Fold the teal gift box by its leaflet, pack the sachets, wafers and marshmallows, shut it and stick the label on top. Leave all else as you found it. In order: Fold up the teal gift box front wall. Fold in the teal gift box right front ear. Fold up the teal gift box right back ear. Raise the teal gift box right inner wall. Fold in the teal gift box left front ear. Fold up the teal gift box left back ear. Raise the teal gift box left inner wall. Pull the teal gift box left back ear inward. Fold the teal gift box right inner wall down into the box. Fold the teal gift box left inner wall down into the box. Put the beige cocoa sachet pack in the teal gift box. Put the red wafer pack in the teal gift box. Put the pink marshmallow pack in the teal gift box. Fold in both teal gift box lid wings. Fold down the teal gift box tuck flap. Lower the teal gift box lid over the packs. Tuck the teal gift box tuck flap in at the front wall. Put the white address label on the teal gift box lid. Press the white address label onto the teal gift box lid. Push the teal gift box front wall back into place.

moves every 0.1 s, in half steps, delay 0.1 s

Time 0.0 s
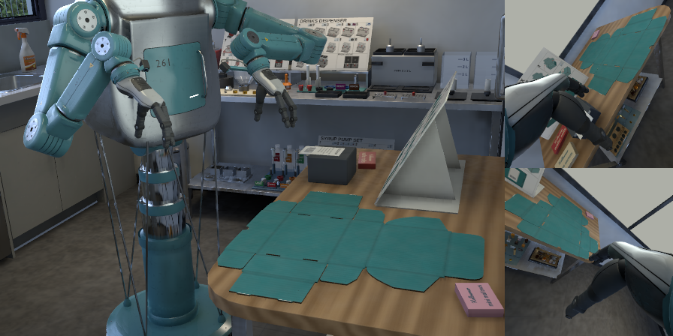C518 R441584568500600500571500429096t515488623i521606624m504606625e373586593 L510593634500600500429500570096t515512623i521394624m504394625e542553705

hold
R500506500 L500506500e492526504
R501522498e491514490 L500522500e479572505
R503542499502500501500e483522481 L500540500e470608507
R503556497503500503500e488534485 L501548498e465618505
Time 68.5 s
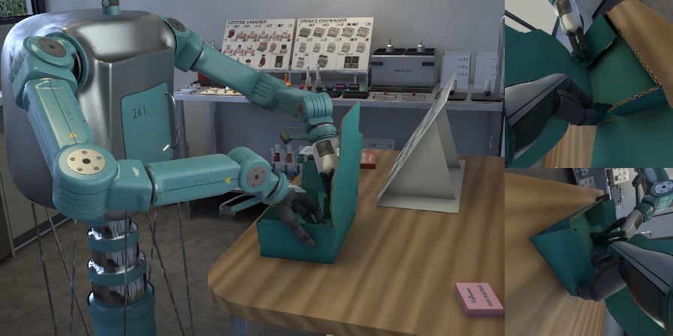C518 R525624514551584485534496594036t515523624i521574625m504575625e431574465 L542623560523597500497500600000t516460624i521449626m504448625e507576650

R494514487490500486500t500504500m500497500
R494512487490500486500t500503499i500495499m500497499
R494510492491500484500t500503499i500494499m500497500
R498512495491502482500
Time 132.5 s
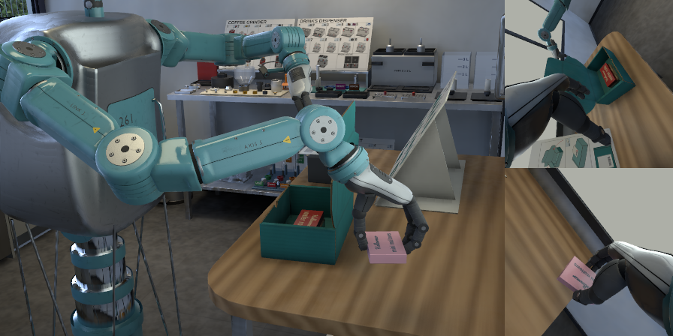C518 R548604462500600501599500490051t515513624i521578625m504579625e453566457 L532586591534594498505500600092t515507625i521400626m504400626e482550675

R412506533500510500500
R410506541500512500500
R412506552499510502500
R416504560501508503500
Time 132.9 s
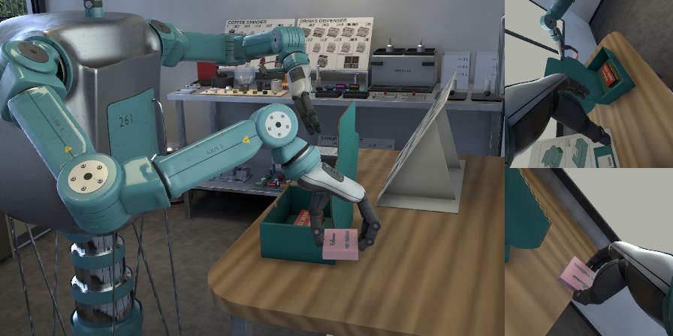C518 R530605470501600500598499482051t515512624i521578625m504579625e440574450 L532586591534594498505500600092t515507625i521400626m504400626e482550675

R420502567501508503500
R425502571501508503500
R435502579499508502500e496518511
R448502588499506502500
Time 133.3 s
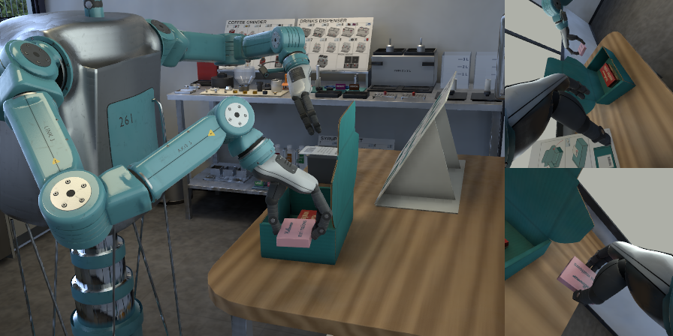C518 R513606484501600500597499476051t515512624i521578625m504579625e433579448 L532586591534594498505500600092t515507625i521400626m504400626e482550675

R473500596499506502500
R497500601
R519500600502504501500
R532502596
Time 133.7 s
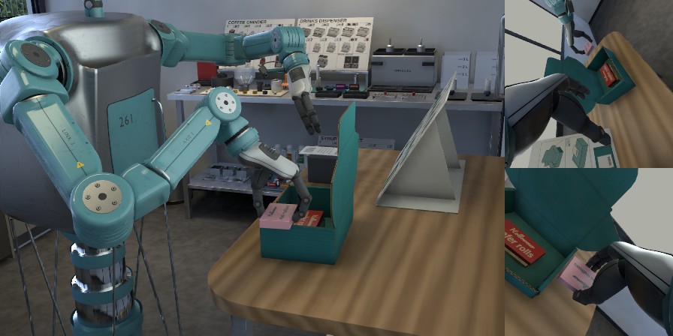C518 R509606505500600500596500473051t515512624i521578625m504579625e439584458 L532586591534594498505500600092t515507625i521400626m504400626e482550675

R539502594500502500500
R543500595500502500500e559490582
R543500595500502500500e552484582
R541504590500502500500e542486580
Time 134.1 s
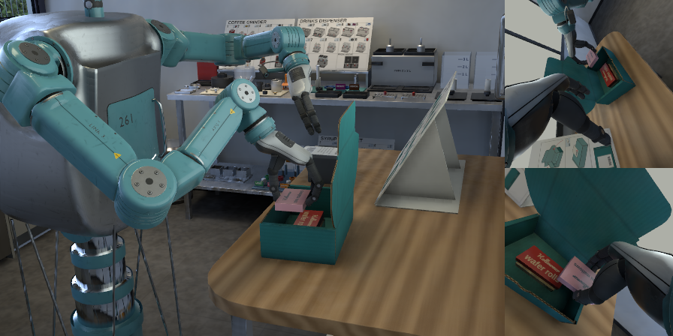C518 R518606526500600500595500470051t515512624i521578625m504579625e452584475 L532586591534594498505500600092t515507625i521400626m504400626e482550675

R530528572e522498565
R521552550e505510542
R511560523
R502556505
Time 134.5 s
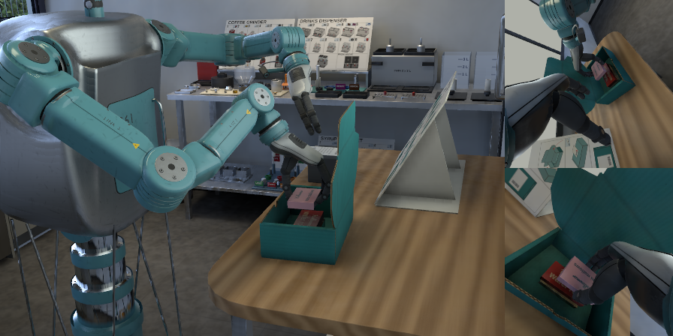C518 R524613540499600500595501470051t515512624i521578625m504579625e458583489 L532586591534594498505500600092t515507625i521400626m504400626e482550675

R500546500
R500538500t501511499i500494499m500496499
R500520500t500504500i500498500m500499500
Rt500499500i500501500m500501500
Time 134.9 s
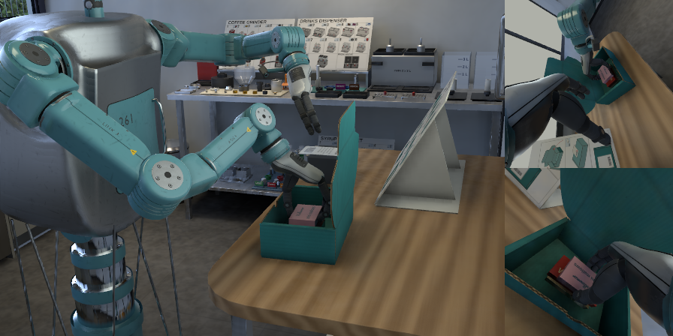C518 R524622540500600500595500470051t515512624i521578625m504579625e456587490 L532586591534594498505500600092t515507625i521400626m504400626e482550675

Rt500499500i500501500m500501500
Rt500498500i500502500m500502500
Rt500498500i500502500m500502500
Rt500495500i500506500m500506500
Ri500507500m500506500
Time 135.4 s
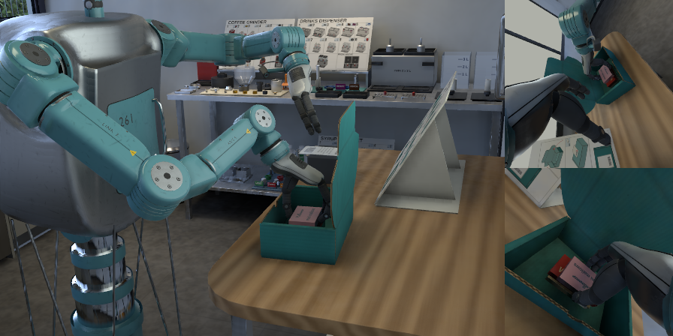C518 R524623540500600500595500470056t515510624i521581625m504581625e455587490 L532586591534594498505500600092t515507625i521400626m504400626e482550675

Rt500497500i500505500
hold
hold
hold
R500468500 L513494481500514500500t500499500i500501500
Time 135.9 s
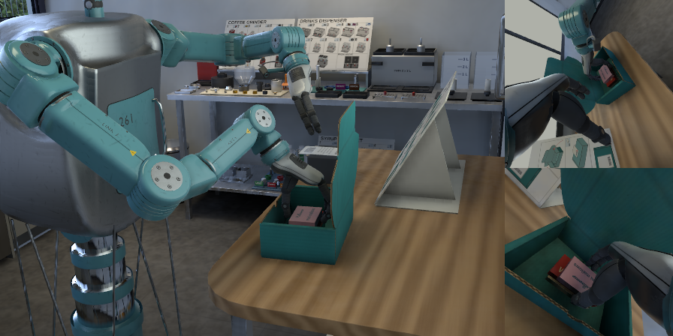C518 R524623540500600500595500470066t515506625i521587625m504587625e455587490 L532586591534594498505500600092t515507625i521400626m504400626e482550675

R501434498t500498500i500503500m500503500 L524486462500526500500t500494501i500504501m500502500
R498418493499492497500t500492500i500509500m500509500 L529482453500532500500t500499500i500501500m500501500
R494418487497480497500t500488500i500511500m500513500e517468470 L528484455500532500500t500495501i500503501m500502500
R488434479495470496500i500510500 L528484457500532500500t500503499i500498499m500499500
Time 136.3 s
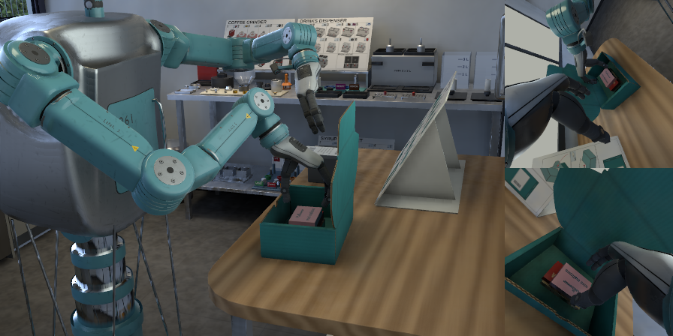C518 R524611539501600500596499472072t515503625i521590625m504590625e458584489 L536583585533594493521500598087t515503625i521402626m504401626e489553668

R488456475495466496500 L528484455500532500500
R488470475495464496500 L529484453500532500500
R488476475493464495500 L528482455501532498500
R488478475493464495500 L528482457501532498500
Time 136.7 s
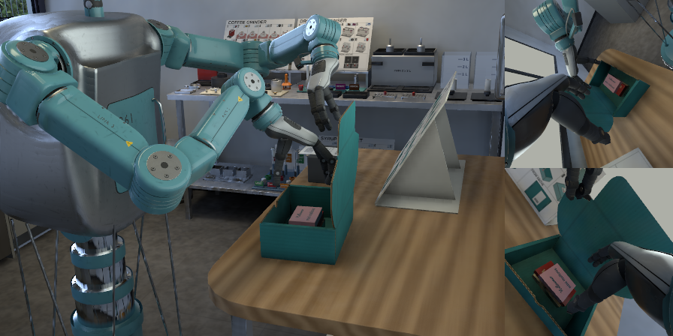C518 R521600534505600497600495496092t515493624i521600625m504600625e458579479 L542580575530594485544500590090t515505624i521401625m504400626e499555654

R488478475495464496500 L528484455500532500500
R488478475495464496500 L529484453500532500500
R486478474495464496500 L527484459501530498500
R486478474495464496500 L517488474501518498500
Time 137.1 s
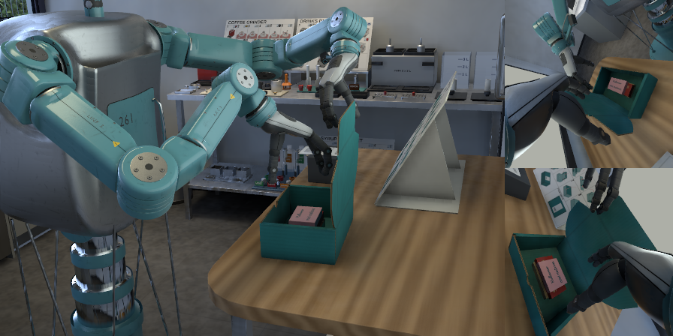C518 R519595529510599494597492523092t515493624i521600625m504600625e454577468 L548576565526594478565500576091t515506624i521400625m504400626e507553638

R490478475495464496500 L505496491
R491480476495464496500
R493480477493464495500
R498480476493464495500
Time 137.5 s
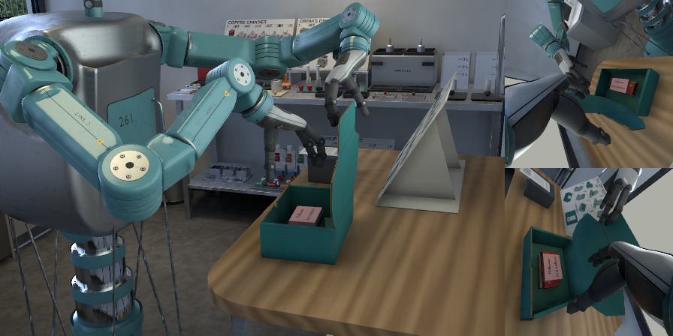C518 R516591523515599493587490549092t515493624i521600625m504600625e450573459 L550575561524594476571500571091t515506624i521400625m504400626e509551632

R502480477495464496500
R503482478495464496500i500499500
R507482479495464496500
R511482481495464496500
